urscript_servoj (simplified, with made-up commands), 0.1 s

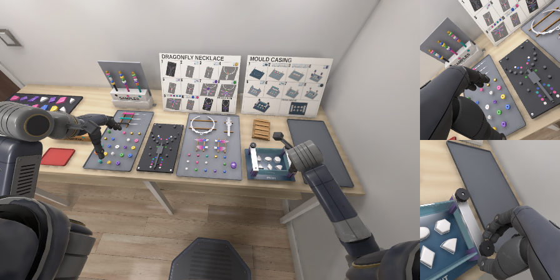R joints 69 35 -87 111 0 -99 72, 441 -300 84, 0 1 -100, 63 -77 -1, 28, tips 14 25 124, 24 67 125, 7 68 125, -10 40 61, -22 41 55. L joints 89 53 -61 119 58 -92 9, 404 369 230, 0 0 -100, -100 0 0, 96, tips 15 12 123, 21 -106 124, 4 -106 125, -13 -107 122, -28 -104 102. Torso joints 660. Base. Camera 107 7 663, 60 5 -80, 9 -100 0
right: servoj([1.2104, 0.6034, -1.5214, 1.9293, 0.0013, -1.7349, 1.2582])
right: rq_move(181)
right: set_thumb([0.014, 0.025, 0.124])
right: set_index([0.024, 0.067, 0.125])
right: set_middle([0.007, 0.068, 0.125])
right: set_ring([-0.010, 0.040, 0.061])
right: set_little([-0.022, 0.041, 0.055])
left: servoj([1.5505, 0.9330, -1.0719, 2.0728, 1.0079, -1.6079, 0.1534])
left: rq_move(0)
left: set_thumb([0.015, 0.012, 0.123])
left: set_index([0.021, -0.106, 0.124])
left: set_middle([0.004, -0.106, 0.125])
left: set_ring([-0.013, -0.107, 0.122])
left: set_little([-0.028, -0.104, 0.102])
set_torso([0.660])
set_base([0.000, 0.000, 0.0000])

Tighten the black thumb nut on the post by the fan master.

right: servoj([1.3510, 0.6526, -1.6225, 1.9724, 0.1024, -1.5762, 1.0910])
right: set_index([0.024, 0.068, 0.125])
right: set_ring([-0.010, 0.040, 0.063])
right: set_little([-0.022, 0.041, 0.056])
left: servoj([1.5537, 0.9292, -1.0751, 2.0755, 1.0051, -1.6067, 0.1520])
set_torso([0.661])
set_base([0.000, 0.000, 0.0001])
